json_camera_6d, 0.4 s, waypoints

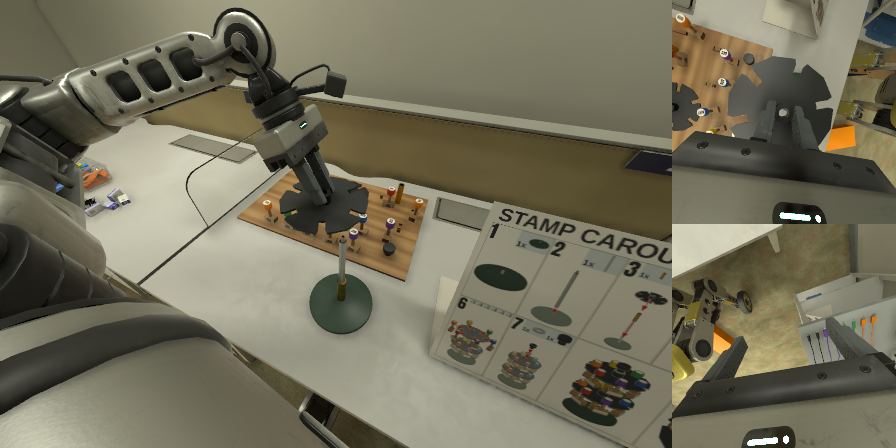R 496 395 -123, 0 71 70, 85 37 -37, 110. L -22 -54 377, 40 75 52, -38 65 -65, 23. Base. Head 31 45. Camera 477, 0 -71 -70
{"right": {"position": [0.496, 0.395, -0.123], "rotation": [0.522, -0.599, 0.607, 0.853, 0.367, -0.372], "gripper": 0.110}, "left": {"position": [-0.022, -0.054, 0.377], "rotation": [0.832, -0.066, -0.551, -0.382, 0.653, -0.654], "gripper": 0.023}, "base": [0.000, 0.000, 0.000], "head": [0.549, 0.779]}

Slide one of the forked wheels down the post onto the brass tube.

{"right": {"position": [0.497, 0.396, -0.123], "rotation": [0.522, -0.599, 0.607, 0.853, 0.367, -0.371], "gripper": 0.110}, "left": {"position": [0.007, -0.011, 0.328], "rotation": [0.723, 0.068, -0.687, -0.597, 0.562, -0.572], "gripper": 0.000}, "base": [0.000, 0.000, 0.000], "head": [0.547, 0.779]}
